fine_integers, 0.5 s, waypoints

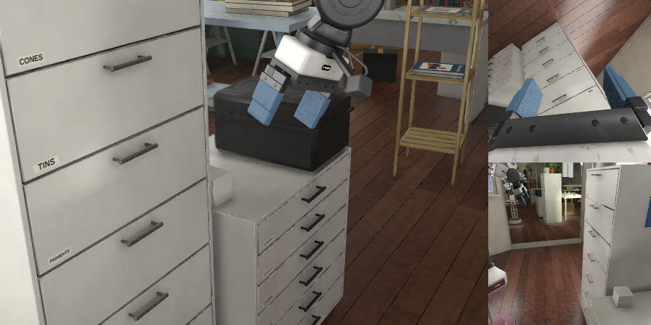R 146 456 519, 11 40 -91, -52 80 29, 94. Camera -662 698 791, 90 -20 -38, -22 -97 -1
14562,45616,51866,-7486,27759,5394,9400

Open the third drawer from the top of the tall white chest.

16231,46086,51197,-5076,28450,6106,9400
